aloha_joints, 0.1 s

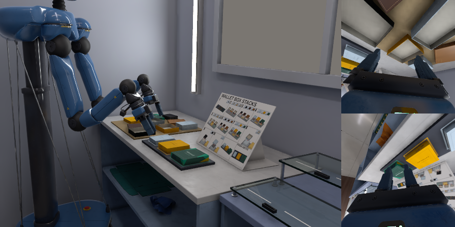R joints 20 8 123 4 -102 -6, 515 -359 129, 47 -10 -88, 21 98 0, 32. L joints -11 10 115 8 -103 -17, 533 97 100, 35 -21 -91, 52 85 0, 93. Torso joints 637. Base. Camera 547 -1752 513, 4 98 -21, 100 -4 1
[-0.188, 0.181, 2.006, 0.147, -1.790, -0.304, 0.99, 0.351, 0.133, 2.145, 0.068, -1.777, -0.105, 0.35, 0.637, 0.000, 0.000, 0.000]

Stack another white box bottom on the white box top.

[-0.053, 0.168, 2.023, 0.267, -1.825, -0.542, 0.99, 0.350, 0.133, 2.145, 0.067, -1.777, -0.105, 0.35, 0.637, 0.000, 0.000, 0.000]
